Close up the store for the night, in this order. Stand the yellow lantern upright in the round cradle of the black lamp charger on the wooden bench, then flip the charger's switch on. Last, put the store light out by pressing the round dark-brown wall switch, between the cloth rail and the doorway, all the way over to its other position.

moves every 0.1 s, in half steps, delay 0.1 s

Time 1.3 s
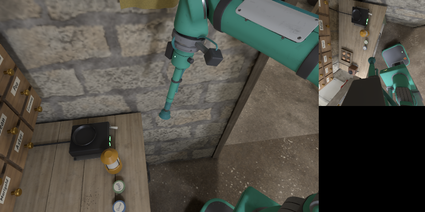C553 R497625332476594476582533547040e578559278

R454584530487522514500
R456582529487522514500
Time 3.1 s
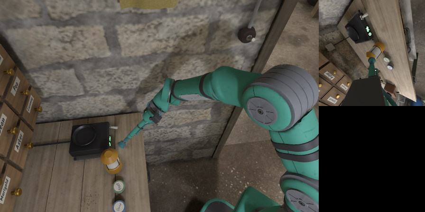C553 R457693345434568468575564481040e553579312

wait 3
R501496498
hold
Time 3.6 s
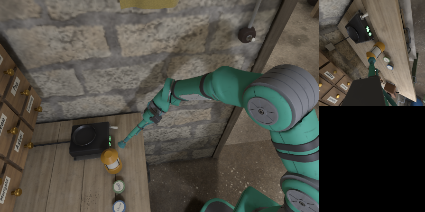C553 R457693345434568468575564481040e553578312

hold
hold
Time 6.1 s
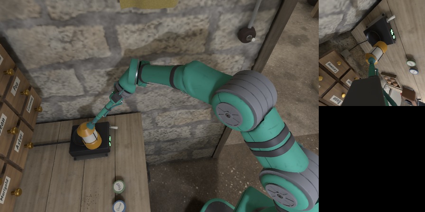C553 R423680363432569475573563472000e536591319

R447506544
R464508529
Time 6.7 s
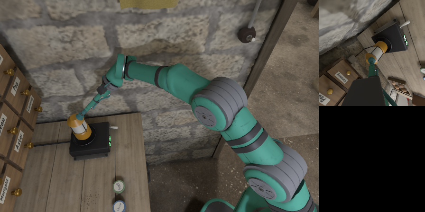C553 R413682371431569478572563470000e531599324

hold
hold
R496500501
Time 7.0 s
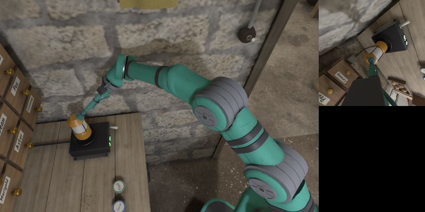C553 R413682371431569478572563470000e531599324

R494502501
hold
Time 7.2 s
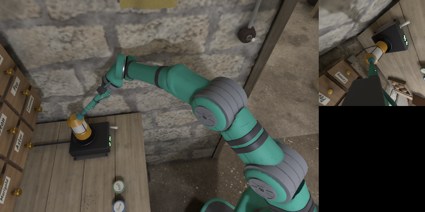C553 R413682371431569478572563470000e531599324

hold
hold
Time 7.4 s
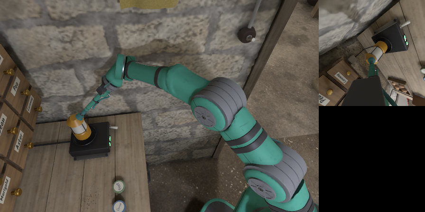C553 R413682371431569478572563470000e530599324

R500506498
R498512499
R498516499
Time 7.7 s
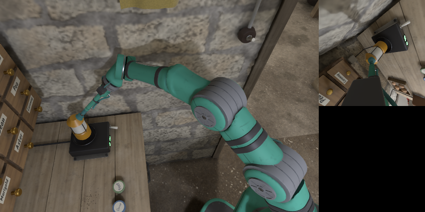C553 R413683371431569478572563470000e530600324

R498516499
R498514499
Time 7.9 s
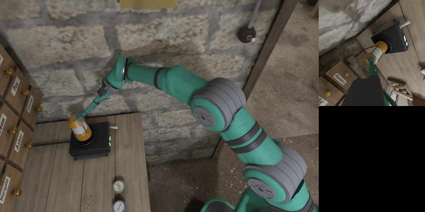C553 R413685371431569478572563470000e530600324

R498510499
hold
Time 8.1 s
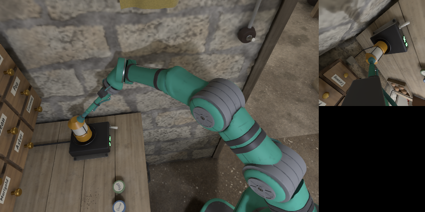C553 R413686371431569478572563470000e530601325

R498504500500500500530
hold
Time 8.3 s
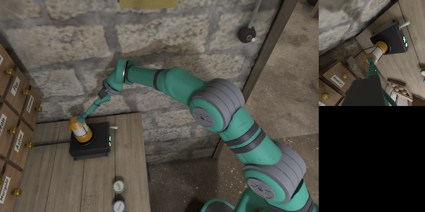C553 R413687371431569478572563470000e530601325

hold
hold
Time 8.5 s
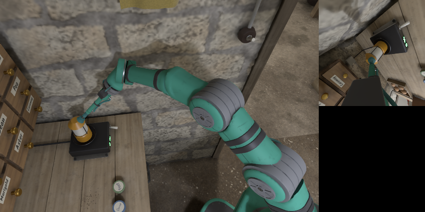C553 R413687371431569478572563470040e530601325

hold
hold
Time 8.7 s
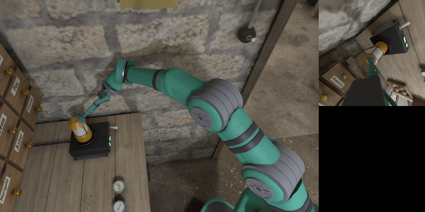C553 R412687371431569478572563470040e530601325

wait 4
R505496497
hold
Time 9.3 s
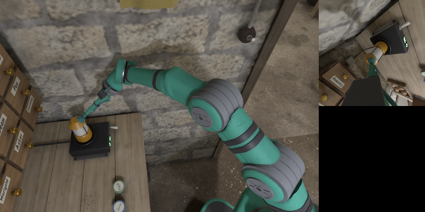C553 R412687371431569478572563470040e530601325

hold
R502496500
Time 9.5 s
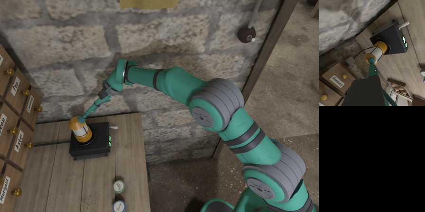C553 R413687371431569478572563470040e530601324

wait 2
R517492504502500500500
R540488511501500498500
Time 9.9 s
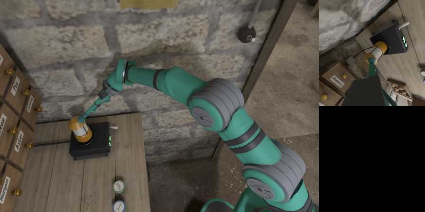C553 R415686372431569479572563471040e531600324

R564490519503500495500
R582502525504502491500
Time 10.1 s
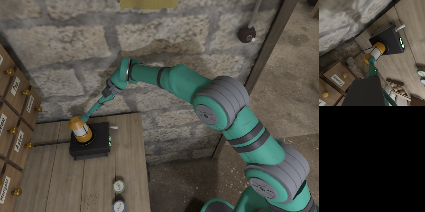C553 R420686373432570479573562471040e534597324

R587520528505502486500
R585542526508500484500
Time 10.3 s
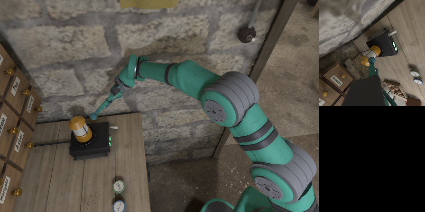C553 R430688377435573481575559471040e538594324

R576560524510500481500
R568566524509502479500
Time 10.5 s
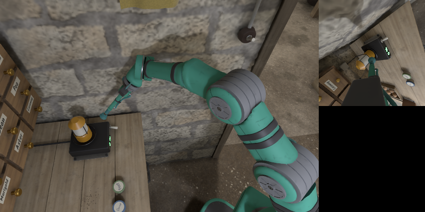C553 R438695379440578484579555473040e540593325

R558574525509502477500
R547582523511500477500
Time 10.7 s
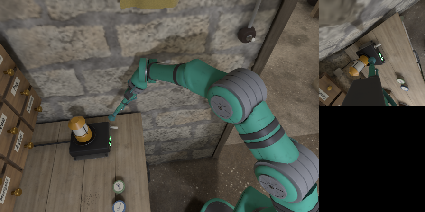C553 R446705383448584488584548475040e540595326

R534590520511500479500
R523590519509502479500
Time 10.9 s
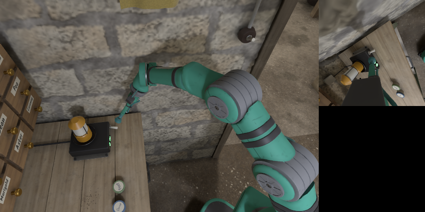C553 R449713385453588490587544477040e538598328

R515582517508502482500
R510568514509502485500
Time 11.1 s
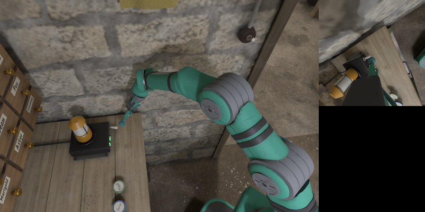C553 R450722387459591493589538477040e535603330

R500550508506502492500
R490536500
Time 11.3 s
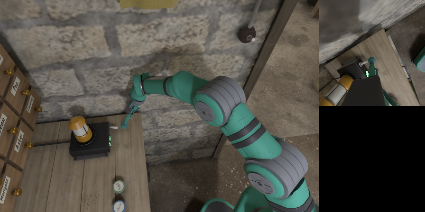C553 R450730388462593495591536477040e533606331

R483524496
R479510497
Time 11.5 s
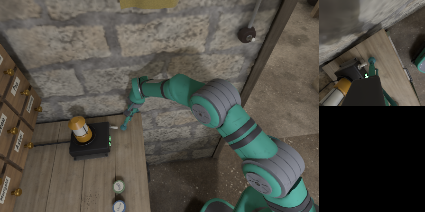C553 R448732388462593495591536477040e531608331

R478502495
R481498497500500500500
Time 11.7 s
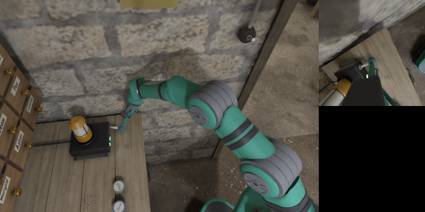C553 R446732387463593495591536477040e530610331

R487492497
R496486499
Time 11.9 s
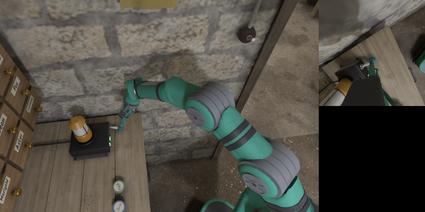C553 R444732387463593495591535477040e529611331

R500476498
R500470500
